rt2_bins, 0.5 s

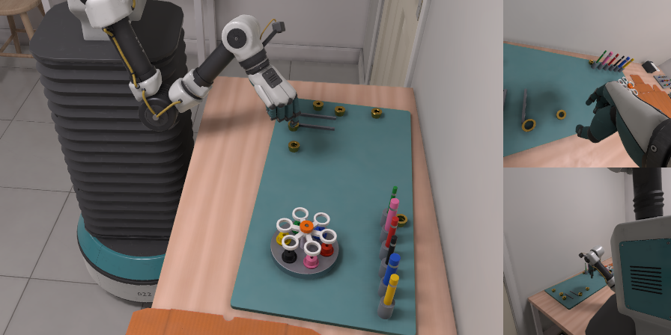R 447 -322 133, 9 9 -99, 70 -71 0, 30, tips 15 16 124, 15 78 125, 7 43 74, -10 40 66, -22 39 60. Base. Camera 395 -1373 970, -2 72 -69, 100 2 0

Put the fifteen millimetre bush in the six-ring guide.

0 150 142 79 115 141 115 176 128 128 128 128 128 128 128 128 128 128 128 128 128 128 128 128 128 128
